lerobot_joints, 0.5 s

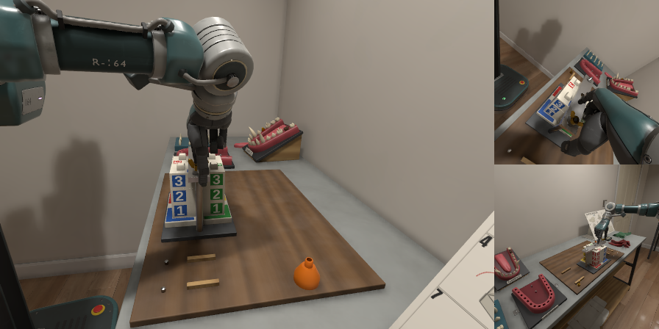R joints 98 78 -98 91 129 -79 -77, 459 -334 978, 1 3 -100, 7 100 3, 56, tips 15 1 124, 15 100 125, 6 44 74, -10 40 66, -21 39 59. Torso joints 661. Camera 378 -785 1151, 34 88 -34, 94 -35 5
{"j1.pos": 98.4, "j2.pos": 78.1, "j3.pos": -98.5, "j4.pos": 91.2, "j5.pos": 129.2, "j6.pos": -79.2, "j7.pos": -77.0, "grip.pos": 59, "thumb_x.pos": 15.3, "thumb_y.pos": 0.9, "thumb_z.pos": 124.2, "index_x.pos": 14.6, "index_y.pos": 100.4, "index_z.pos": 124.9, "middle_x.pos": 6.5, "middle_y.pos": 44.0, "middle_z.pos": 74.5, "ring_x.pos": -9.7, "ring_y.pos": 40.4, "ring_z.pos": 65.9, "little_x.pos": -21.1, "little_y.pos": 38.9, "little_z.pos": 59.4, "t1.pos": 661.2}

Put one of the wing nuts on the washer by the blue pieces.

{"j1.pos": 99.9, "j2.pos": 77.9, "j3.pos": -97.2, "j4.pos": 91.8, "j5.pos": 127.6, "j6.pos": -81.4, "j7.pos": -74.4, "grip.pos": 56, "thumb_x.pos": 16.0, "thumb_y.pos": 0.5, "thumb_z.pos": 124.3, "index_x.pos": 15.7, "index_y.pos": 94.7, "index_z.pos": 125.2, "middle_x.pos": 6.5, "middle_y.pos": 44.0, "middle_z.pos": 74.6, "ring_x.pos": -9.8, "ring_y.pos": 40.7, "ring_z.pos": 65.5, "little_x.pos": -20.9, "little_y.pos": 39.6, "little_z.pos": 58.6, "t1.pos": 661.0}
